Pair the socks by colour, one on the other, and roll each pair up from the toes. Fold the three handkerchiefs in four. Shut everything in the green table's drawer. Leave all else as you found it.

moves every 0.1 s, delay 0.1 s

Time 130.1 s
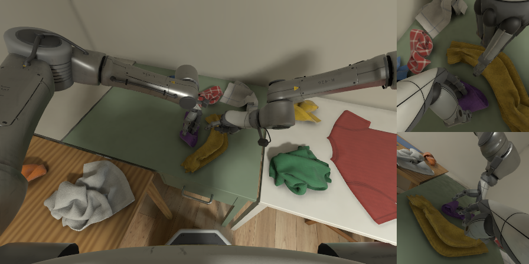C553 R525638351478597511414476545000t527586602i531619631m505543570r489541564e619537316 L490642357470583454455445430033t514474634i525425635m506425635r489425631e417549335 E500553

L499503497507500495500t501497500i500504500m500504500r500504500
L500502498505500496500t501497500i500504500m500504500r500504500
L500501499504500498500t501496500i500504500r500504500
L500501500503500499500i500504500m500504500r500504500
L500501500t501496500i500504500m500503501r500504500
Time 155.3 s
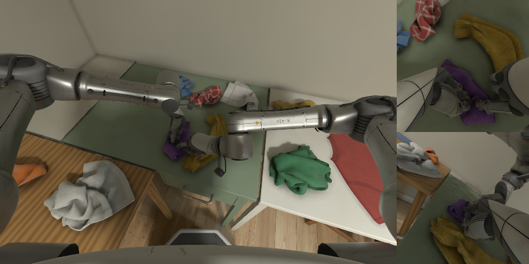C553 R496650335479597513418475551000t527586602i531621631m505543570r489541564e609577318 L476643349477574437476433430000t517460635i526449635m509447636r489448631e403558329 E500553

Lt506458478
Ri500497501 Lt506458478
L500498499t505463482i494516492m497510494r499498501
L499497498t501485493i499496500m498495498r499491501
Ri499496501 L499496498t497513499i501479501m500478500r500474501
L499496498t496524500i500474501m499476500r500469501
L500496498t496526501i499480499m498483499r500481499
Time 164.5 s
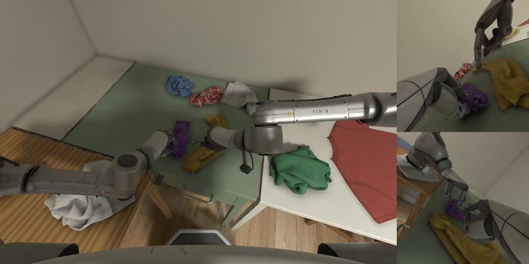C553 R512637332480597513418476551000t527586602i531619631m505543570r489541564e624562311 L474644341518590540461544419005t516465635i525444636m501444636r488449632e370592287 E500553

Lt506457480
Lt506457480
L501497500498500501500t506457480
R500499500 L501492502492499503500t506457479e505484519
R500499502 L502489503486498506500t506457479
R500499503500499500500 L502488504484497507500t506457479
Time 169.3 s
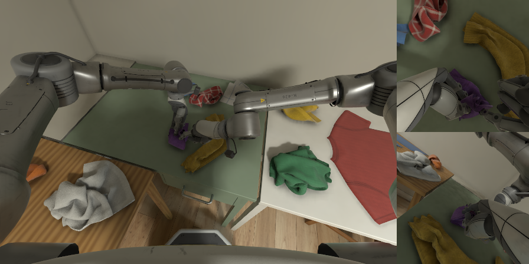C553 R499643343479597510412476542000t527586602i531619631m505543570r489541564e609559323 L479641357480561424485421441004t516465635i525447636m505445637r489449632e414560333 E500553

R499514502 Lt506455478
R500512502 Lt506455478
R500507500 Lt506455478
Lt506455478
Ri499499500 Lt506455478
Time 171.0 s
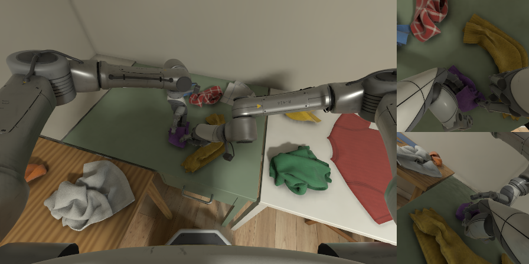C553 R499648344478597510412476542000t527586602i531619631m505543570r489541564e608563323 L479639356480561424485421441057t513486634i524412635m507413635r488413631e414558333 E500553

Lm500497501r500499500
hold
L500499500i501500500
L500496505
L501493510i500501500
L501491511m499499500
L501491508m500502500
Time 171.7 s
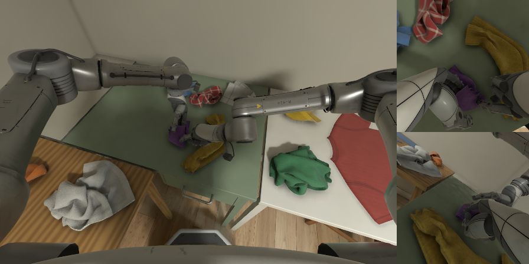C553 R499648344478597510412476542000t527586602i531619631m505543570r489541564e608563323 L479637359480561423485421441057t513485634i525413635m507411636r488413631e416557333 E500553

L499491505
L498490503502500500500
L496488500509500498500
L495486497516501496500
L493485493519501495500
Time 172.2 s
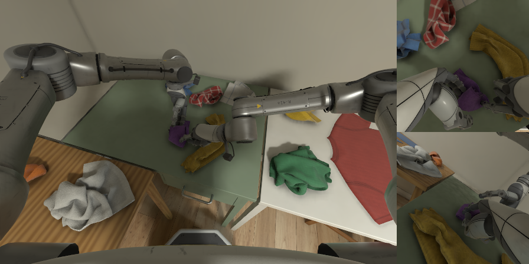C553 R499648344478597510412476542000t527586602i531619631m505543570r489541564e607563323 L478633362481568429483427434056t513485634i525413636m507413636r488413631e409553332 E500553

L492485490519501495500
L492486489518500495500
L493488489518500494500
L493491488518501494500e473498485
L494494488518501495500e476503485
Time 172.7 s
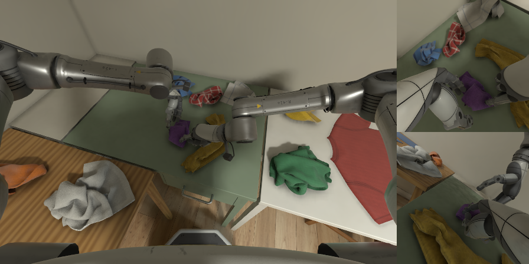C553 R499648344478597510412476542000t527586602i531619631m505543570r489541564e608563323 L475626359488590458477456413056t513485634i525413636m507413636r488413631e392549324 E500553

L495497488518500495500
R500499499 L496500488518500495500
L497502488518500495500
L498504488518500495500
L499506488518500495500
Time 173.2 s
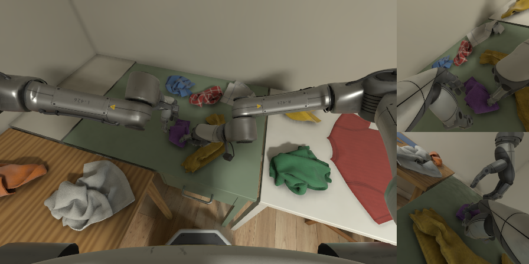C553 R499648344478597510412476542000t527586602i531619631m505543570r489541564e608563323 L473626354497600491473490404056t513485634i525413636m507413636r488413631e381558315 E500553

L500509487518500495500
L501511487519500495500
L501511488517499495500e494535483
L500508492510499497500
L500504497
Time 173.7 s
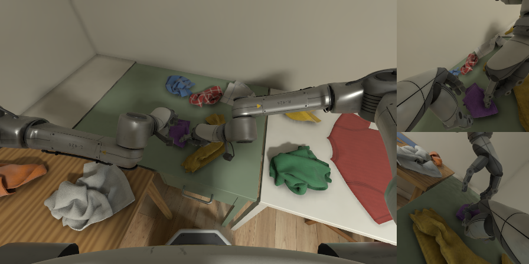C553 R499648344478597510412476542000t527586602i531619631m505543570r489541564e608563323 L474630349506597522474523406056t513485634i525413636m507413636r488413631e377574307 E500553

hold
hold
hold
R501498498 L500500500
R504495497 L501502503t499504500i500496500m500496500r500496500
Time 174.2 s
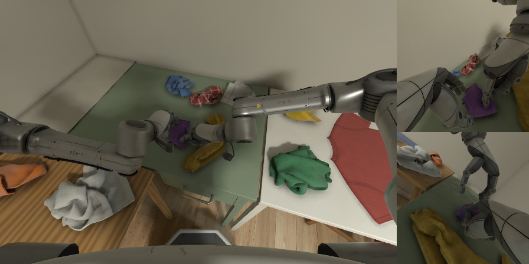C553 R499648344478597510412476542000t527586602i531619631m505543570r489541564e608562323 L474630349506597523475524406056t513485634i525413636m507413636r488413631e377575306 E500553

R507492497 L503504507500498500500t499507500i500493500m500494500r500493500
R509490497 L503507508499497500500
R510490496 L503509506499498501500
R511490497 L504511503498498501500
R512490499 L504513501498498501500
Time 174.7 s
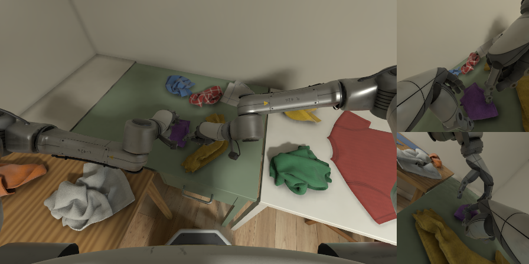C553 R504643343478597510412476542000t527586602i531619631m505543570r489541564e612558321 L475635353505598521478522405069t512492634i525406636m507407636r488406631e380578308 E500553

R514490502 L504515500498497500500e509508504
R516490504 L504516499498498500500
R518489506 L503514499
R519489508 L502512498
R520489510 L501509498
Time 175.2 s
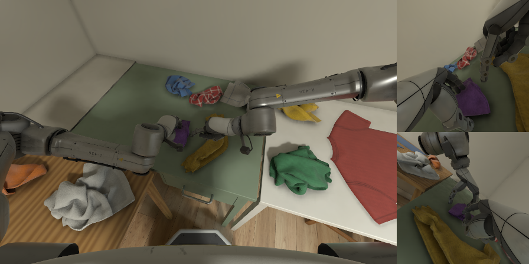C553 R513638346478597510412476542000t527586602i531619631m505543570r489541564e616547319 L477643353504598519480519404069t512492634i525406636m507407636r488406631e383582309 E500553

R520490510 L501508498
R513493507 L500505499
hold
R500500499
hold
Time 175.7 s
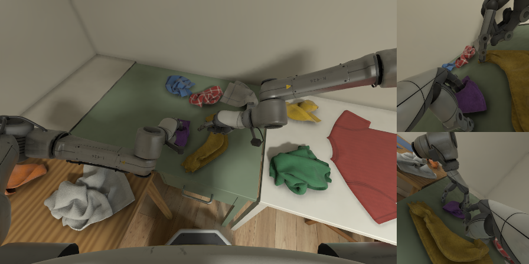C553 R518636349478597510412476542000t527586602i531619631m505543570r489541564e616538319 L477645353504598518480519404069t512492634i525406635m507407636r488406631e383584308 E500553

hold
Lr500501500
L500500500502499500500t500497500i500504500m500504500r500504500
L500500501503499500500t501496500i500505500m500505500r500505500
L500500501504500499500t501496500i500505500m500505500r500505500
L500499501504500499500t501496500i500505500m500505500r500505500
L500499502504500499500t501496500i500505500m500506500r500505500
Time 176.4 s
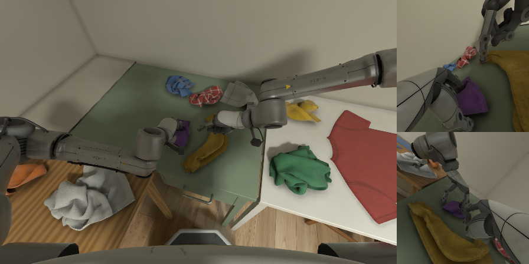C553 R518636349478597510412476542000t527586602i531619631m505543570r489541564e616538319 L477645353504597522481522404063t512490634i525411635m507412636r488411631e383585308 E500553

L501499502504500499500t501496500i500505500m500506500r500505500
L501499501504500499500t501495500i500505500m500506500r500505500
R500499499 L500499501504500499500i500505500m500506500r500505500
L500499501503500499500t501495500i500505500m500506500r500505500
L500499501503500500500t501495500i500505500m500506500r500505500
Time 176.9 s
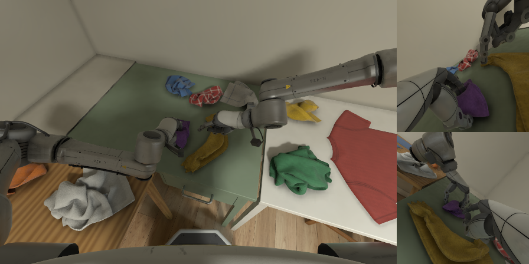C553 R518636349478597510412476542000t527586602i531619631m505543570r489541564e616538319 L478644355506596528481529406048t513484634i525419636m507421636r488420631e383587306 E500553

L501498501504500500500t501495500i500505500m500506500r500505500e501500501
L501498501504500499500t501495500i500505500m500506499r500505500
L501499501503500499500t501495500i500506500m500506499r500505500
L500499501503500499500t501495500i500506500m500506500r500505500
L500499501504500499500t501495500i500506500m500505500r500505500
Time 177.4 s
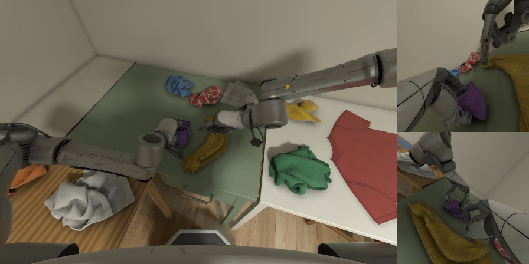C553 R518636349478597510412476542000t527586602i531619631m505543570r489541564e616538319 L478644356507594534481534408032t514477634i525427636m507430635r489428631e383588306 E500553

L500499501503500500500t501495500i500506500m500505500r500505500
L500499501503500500500t501495500i500506500m500506500r500505500
L500498501503500499500t501494500i500507500m500506500r500505500
L500499501504500499500t501494500i500507500m500506500r500505500
L500499501504500499500t501493500i500508499m500507499r500505500
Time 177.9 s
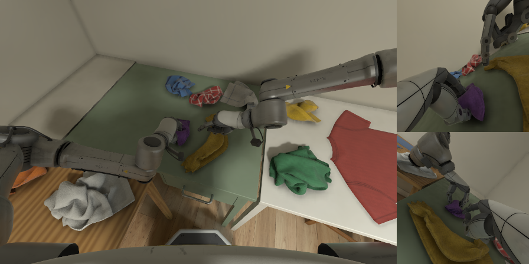C553 R518636349478597510412476542000t527586602i531619631m505543570r489541564e616538319 L478644357508592539482540410020t515472635i525436636m507437636r489436631e383590305 E500553

L501499501503500499500t501492500i500509499m500508499r500505500
L501498502503500499500t501497499i500509499m499508499r500505500
L500499502504500500500i499509498m499509498r500505500
L500499501503500500500t502485497i498508497m499506497r500507500
L500499500502500499500t504468491i496514494m499508495
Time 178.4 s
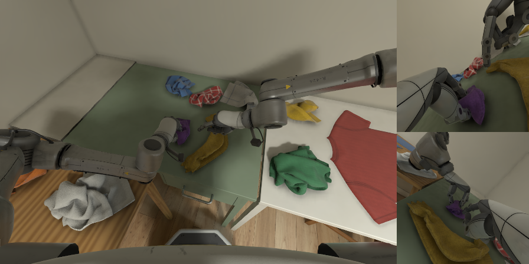C553 R518636349478597510412476542000t527586602i531619631m505543570r489541564e616538319 L478643359508589545482546413015t514475635i526444636m506444637r489444632e384592304 E500553

Lt506455483i495520490m499511493
Lt506453480i494523488m499514492
Lt506455480r500502499
Lt506456480i495525488m501515492
Lt506456480
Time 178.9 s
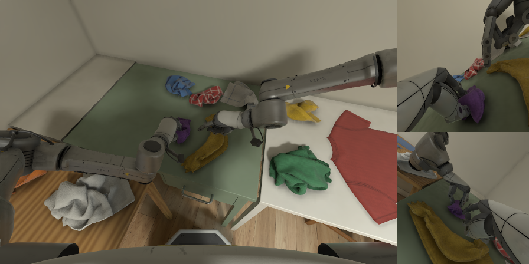C553 R518636349478597510412476542000t527586602i531619631m505543570r489541564e616538319 L478643359509588546483547413010t515469635i526443636m503443637r488448632e384592303 E500553

Lt506456480
Lt506455480i494526488m500516492
L500496499t506455480
L499487500499500501500t506455479i493527487m499517491e499490506
L498479500498500501500t506455480e497484508
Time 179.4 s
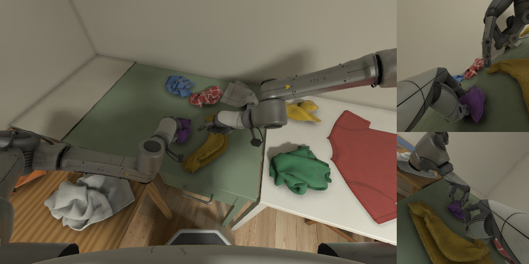C553 R518636349478597510412476542000t527586602i531619631m505543570r489541564e616538319 L478642359509588546483547413010t515468635i525442637m507442637r488447632e383590304 E500553

L497479501498500501500t506455479e496484507
L496484502498500500500t506454479
L492491503498500500500t506454479m495518491
L487495504t506454479
L480498506499501501500t506454479
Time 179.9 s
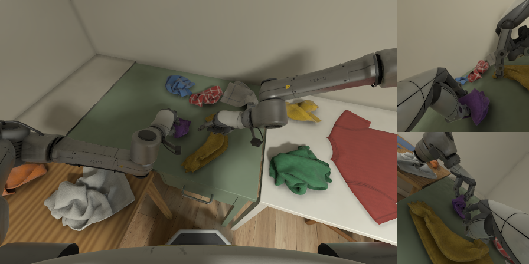C553 R518636349478597510412476542000t527586602i531619631m505543570r489541564e616538319 L475634360508590542482543412009t515468635i527443636m508442637r488448632e379584305 E500553

L473498509t506454479e480481490
L467498511499501500500t506454479e477477487
L463498512t506454479e476478483
L460499513499501500500t506454479e476478481
L458498513t506454479e478478480
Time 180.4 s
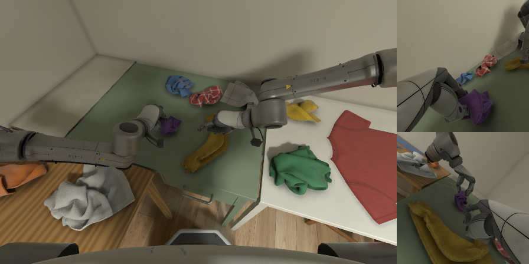C553 R518636349478597510412476542000t527586602i531619631m505543570r489541564e616538319 L459634366508591541481542411009t515469635i527443636m507442638r488448632e367573297 E500553

L455498514499500500500t506454479e479478479
L454498514498500500500t506454479e481479479
L454499514t506454479e484481481
L455499513499501501500t506454479
L457499512t506454479
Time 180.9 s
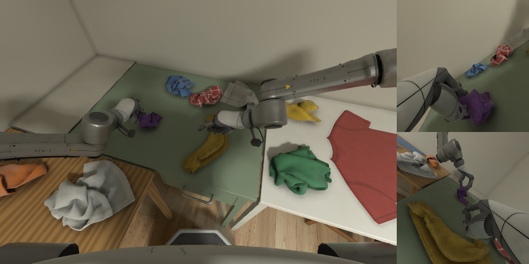C553 R519636349478597510412476542000t527586602i531619631m505543570r489541564e616538319 L435634374509592539480540410009t515469635i527443636m507443638r488448632e358562285 E500553

L459498511t506454479
L463498509499500500500t506454479
L468499507t506454479
L475498505499500501500t506454479e497493495
L479500503499500501500t506454479e498494497
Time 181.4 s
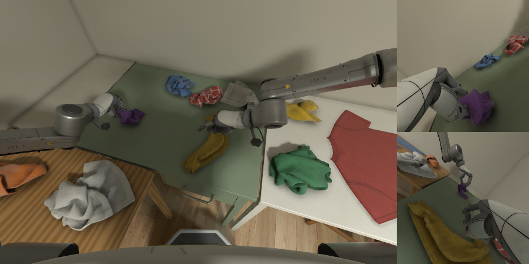C553 R519636349479597510412476542000t527586602i531619631m505543570r489541564e617538319 L415634379509592537479538410009t515469635i527444636m507443638r488448632e354558278 E500553

L484501501498500501500t506454479
L487506499497500501500t506453479
L489509499497500501500t506453479
L490513498497500501500t506453479
L492515497497500501500t506453479
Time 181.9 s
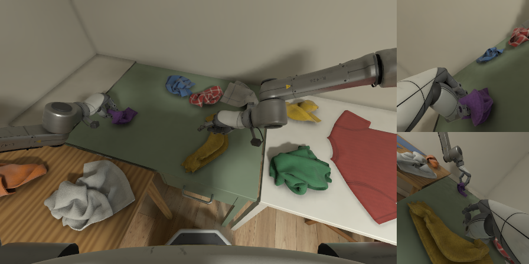C553 R519636349479597510412476542000t527586602i531619631m505543570r489541564e617538319 L407637380507594533479534408009t515469635i527444636m507443638r488448632e353558277 E500553

L495514497497500501500t506453479
L498508498t507453478i492526487
L500502498t507453478
Lt507453478
Lt507453478
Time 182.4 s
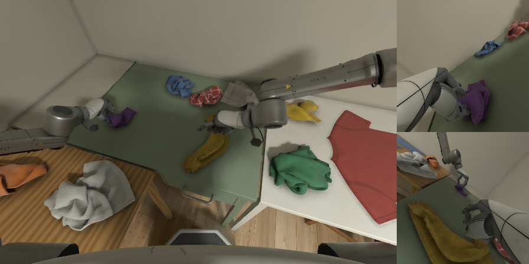C553 R519636349479597510412476542000t527586602i531619631m505543570r489541564e617538319 L405642379507595530478531407009t515469635i526444636m507443637r488448632e353559277 E500553

Lt507453478
Lt507453478
L502499499t507453478
Lt507453478
Lt507453478
Lt507453478
Lt507453478
Lt507453478
L501498500t507453478
L502495501495501501500t507453478
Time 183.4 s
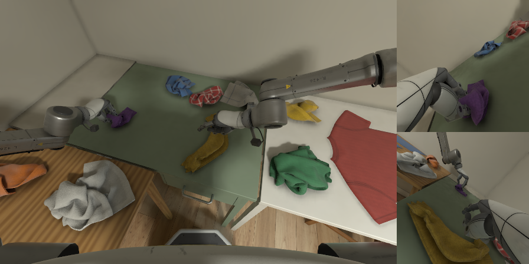C553 R519636349479597510412476542000t527586602i531619631m505543570r489541564e617538319 L405642379507595530478531407009t515469635i526444636m507443637r488448632e353559277 E500553

L503491503489502502500t507453478
L504488504485502504500t507453478
L503488504484501505500t507453478
L503489504483501505500t507453478
L503491504483502505500t507453478
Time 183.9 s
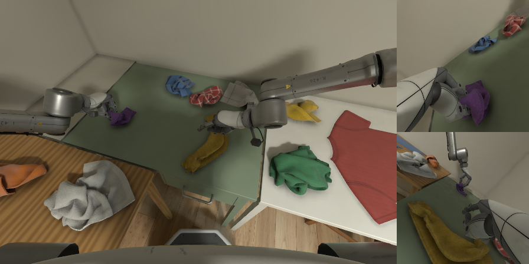C553 R519636349479597510412476542000t527586602i531619631m505543570r489541564e617538319 L407638380502600505474506404009t515469636i526444636m507443637r488448632e361537292 E500553

L504492505484502505500t507453478
L505493505485501505500t507453478e549453545
L504493506487501506500t507453478e551460541
L503494506489501505500t507452478e548470535
L503495505490501505500t507452478e545479531
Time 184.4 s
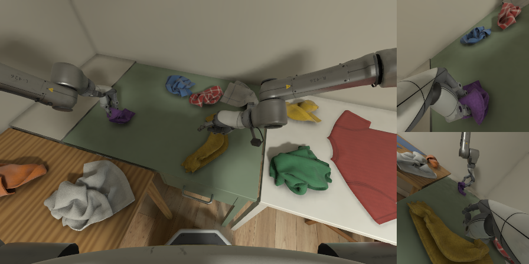C553 R518636349479597510412476542000t527586602i531619631m505543570r489541564e616538319 L407635382495598481472480406009t515469636i526444636m507444637r488448632e381516311 E500553

L504497505489501505500t507452478e543487528
L507499504488502505500t507452478e532500523
L511500503487503504500t507452478
L509500504486502504500t507452478
L507500505486502505500t507452478e505530513
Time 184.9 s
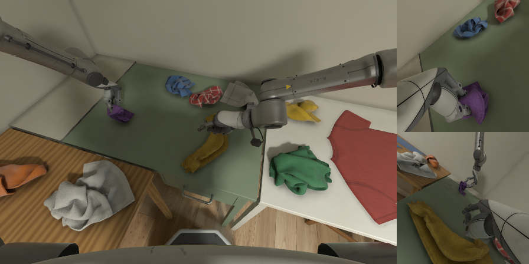C553 R518636349478597510412476542000t527586602i531619631m505543570r489541564e616538319 L409634385487591461472459413008t515469636i526445636m507444637r488448631e392517320 E500553

L507501506486502505500t507452478e512530516
L506503506486502505500t507453478e521528519
L507504506487502505500t507453478
L507506506487502505500t507453478
L506508507487502505500t507453478
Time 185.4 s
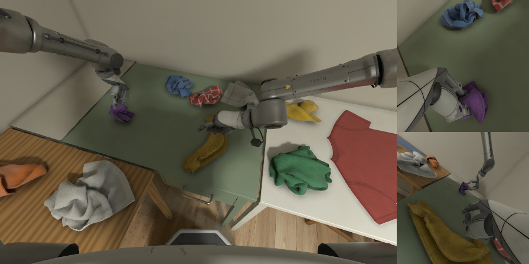C553 R518636349479597510412476542000t527586602i531619631m505543570r489541564e616538319 L412636387478577440474437427008t515469636i526445636m507444637r488448631e402530328 E500553

L506510507486502506500t507453478
L506511506486502506500t507453478
L506510504489501505500t507453478
L504505500494501502500t507453478
L501500498t507453478
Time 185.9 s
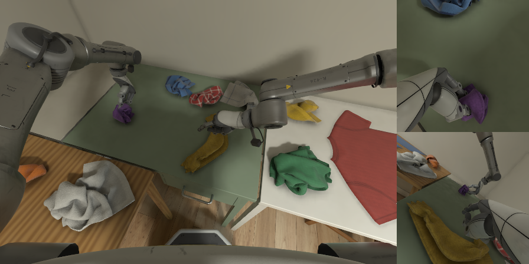C553 R518636349478597510412476542000t527586602i531619631m505543570r489541564e616538318 L415640390472562427477421443008t515469636i526445636m507444637r488448631e418549334 E500553

Lt507453478
L499499497500500501500t507453478
L500499498t507453478
Lt507453478
Lt507453478
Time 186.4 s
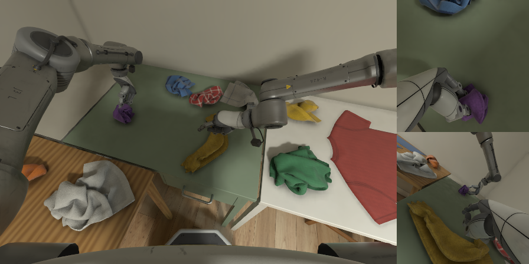C553 R518636349478597510412476542000t527586602i531619631m505543570r489541564e616538318 L415640390471561427478421443008t515469636i526445636m507444637r488448631e419550335 E500553

Lt507453478
Lt507453478
L501499499t507453478
L503500501t507453478
L504501502t507453478
L504501502t507453478
L503500500t507453478
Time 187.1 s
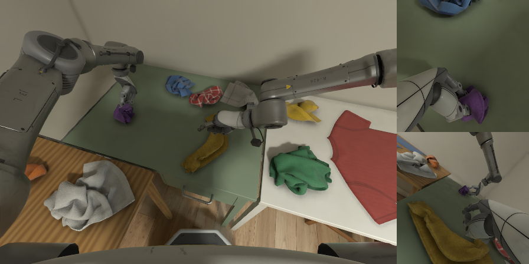C553 R518636349478597510412476542000t527586602i531619631m505543570r489541564e616538318 L416641392471562427478421443008t515469636i526445636m507444637r488448631e422553335 E500553

L501499498t507453478
Lt507453478
Lt507453478
Lt507453478
Lt507453478
L500498496t507453478
L500498494t507453478
